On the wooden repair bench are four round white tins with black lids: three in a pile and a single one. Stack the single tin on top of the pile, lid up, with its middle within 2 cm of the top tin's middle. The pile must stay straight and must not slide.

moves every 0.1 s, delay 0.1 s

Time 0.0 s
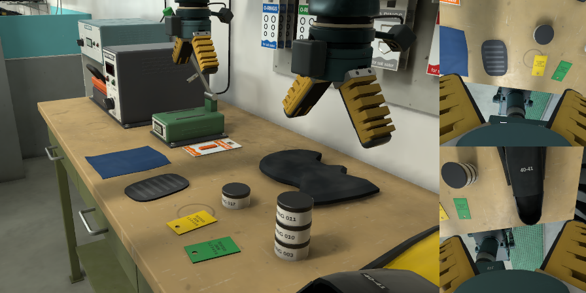C521 R534539366500600500551500414087e459480328 L487539463500600500551500414087e406485442

hold
L501506498501501498500
L503515495502502495500
L505526489504503492500
L507536484505505488500
L507542480506506486500
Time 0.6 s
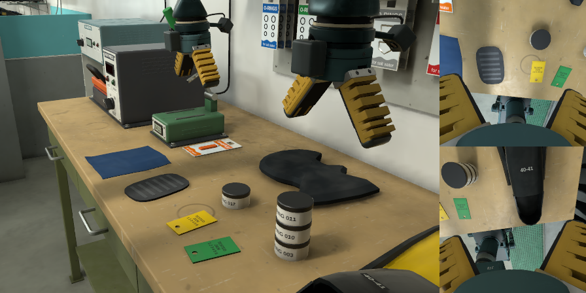C521 R534539366500600500551500414087e459480328 L489547460509600504548499412087e404483441

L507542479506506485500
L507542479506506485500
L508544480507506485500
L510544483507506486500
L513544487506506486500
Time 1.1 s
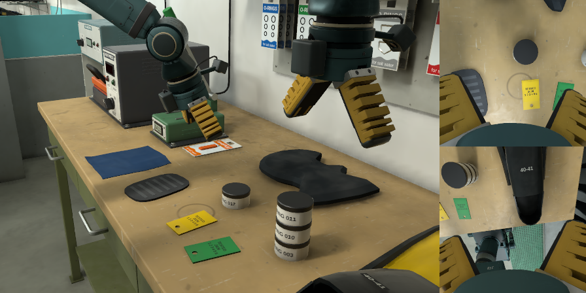C521 R534539366500600500551500414087e459480328 L493570450535593513538499407087e403481438

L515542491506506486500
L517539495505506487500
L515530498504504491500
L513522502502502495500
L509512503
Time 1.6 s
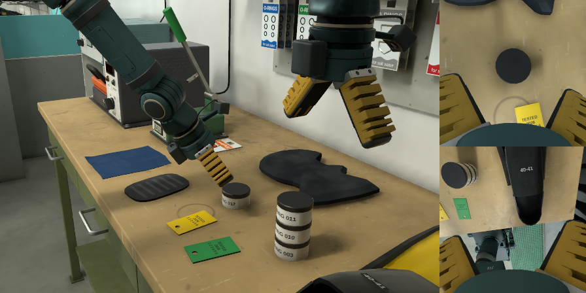C521 R534539366500600500551500414087e459480328 L501590446555582516528500404087e419488424

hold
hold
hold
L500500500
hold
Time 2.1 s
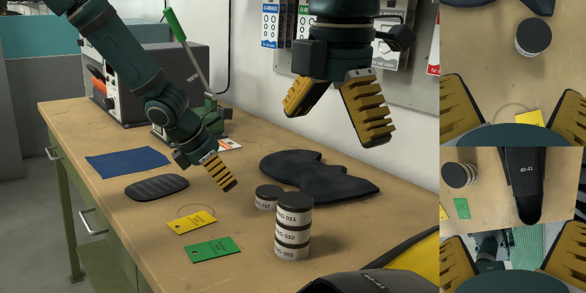C521 R534539366500600500551500414087e459480328 L502592447555582516528500404087e420489424

L506500499
L516498498
L527499498500501500500
L536502498500502500500
L538510499500502500500
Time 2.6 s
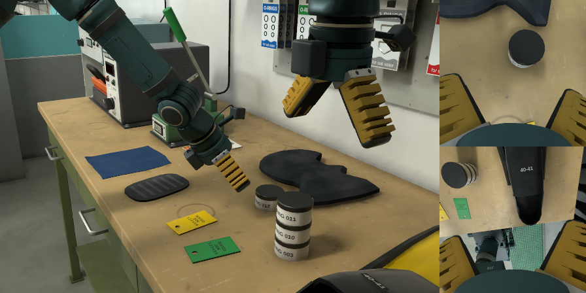C521 R534539366500600500551500414087e459480328 L510591446555582516528500404087e423492427

L533518500500502500500
L525522502
L517521503
L512517502
L508512502
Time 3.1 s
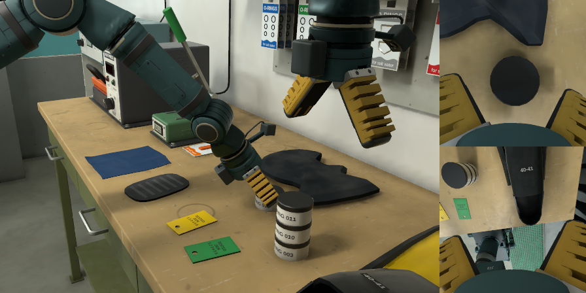C521 R534539366500600500551500414087e459480328 L525601447555582514526500403087e432506432

L504506501
hold
L500500500
L500500500500501500460
L500500500500501500460
L500500500500500500460
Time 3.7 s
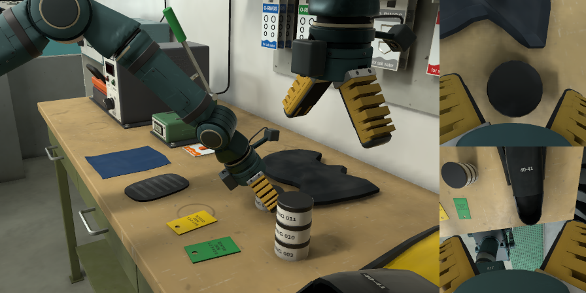C521 R534539366500600500551500414087e459480328 L526603447556582514525500403087e434510433

hold
hold
L500500500500500500460
L500500501500500500460
L500500500500500500490
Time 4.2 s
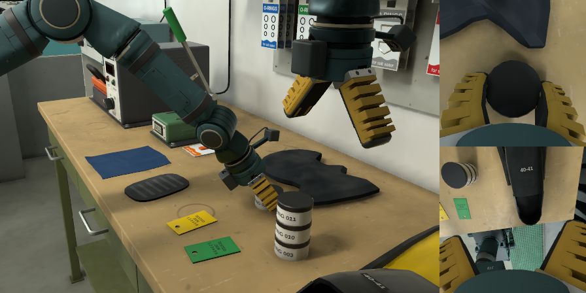C521 R534539366500600500551500414087e459480328 L526603447556582514525500403054e434510433

L500500500500500500490
L500500500500500500490
hold
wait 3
L500490499
L500478498
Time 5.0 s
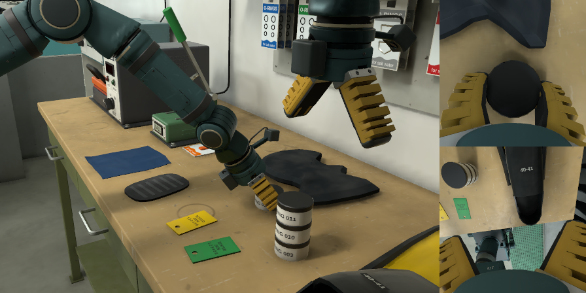C521 R534539366500600500551500414087e459480328 L526602447556582514525500403054e433509433

L501465495500502500500
L502457491500505500500
L503453483500507500500
L504453474500507500500
L506461462500507500500
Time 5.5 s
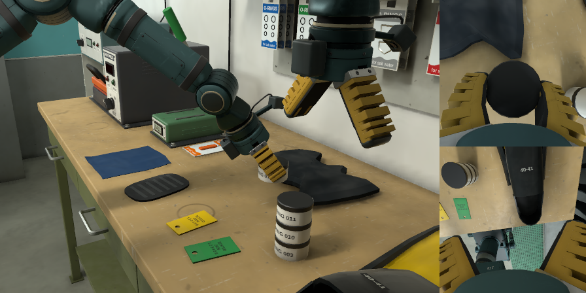C521 R534539366500600500551500414087e459480328 L527582442557582510518500402054e427501435

L508471454500508500500e498492489
L509484450500508501500e504497485
L510491447500507500500e508500480
L508498452500506500500
L506502460500505500500
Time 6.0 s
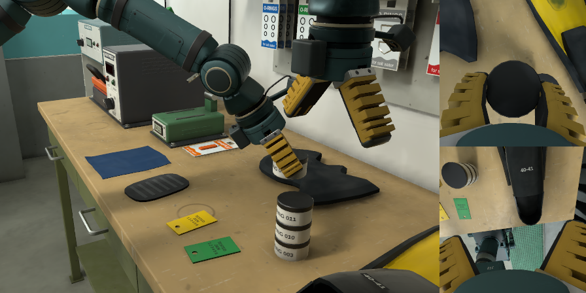C521 R534539366500600500551500414087e459480328 L532571414557582502503500400054e427497426

L505502471
L504503480500502500500
L502501490
hold
hold
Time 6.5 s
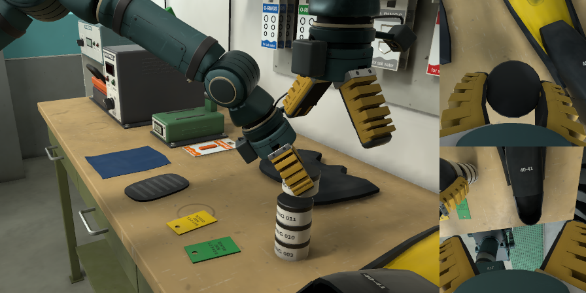C521 R534539366500600500551500414087e459480328 L533572404557582500500500400054e430498421

hold
L498506501
L496511501
L497512501
L499509500
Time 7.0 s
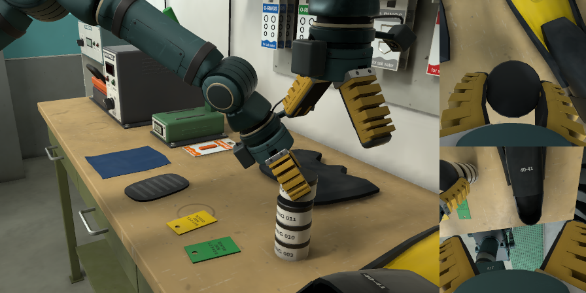C521 R534539366500600500551500414087e459480328 L532575405557582500500500400054e430499421

L500506500
L500503500
hold
hold
L500501500500500500532
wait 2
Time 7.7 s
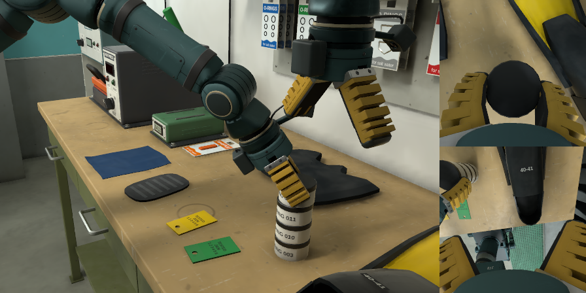C521 R534539366500600500551500414087e459480328 L532577405557582500500500400054e430499421

hold
hold
hold
L496494500
L488483500
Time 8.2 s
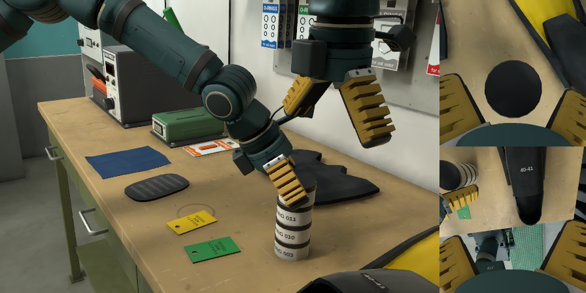C521 R534539366500600500551500414087e459480328 L532577405557582500500500400087e431499421

L480472500
L474463500
L473461500
L478468499
L485479499
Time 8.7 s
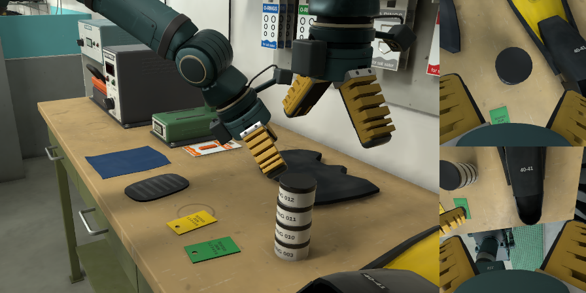C521 R534539366500600500551500414087e459480328 L522562405558582500500500400087e419487422

L494491500
hold
L501500501
hold
hold
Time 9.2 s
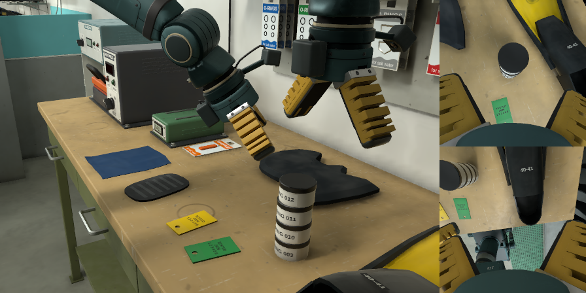C521 R534539366500600500551500414087e459480328 L518557405557582500500500400087e414484423

hold
L500500500
hold
hold
hold
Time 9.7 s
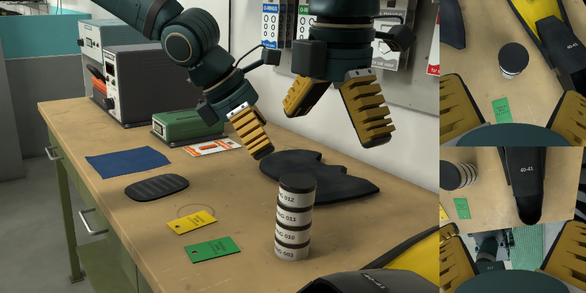C521 R534539366500600500551500414087e459480328 L518557405557582500500500400087e414484423

hold
hold
hold
hold
hold
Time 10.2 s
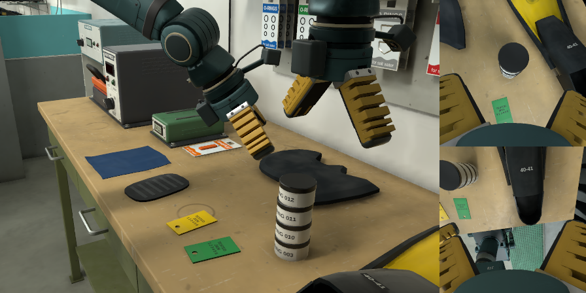C521 R534539366500600500551500414087e459480328 L518557405557582500500500400087e414484423

done
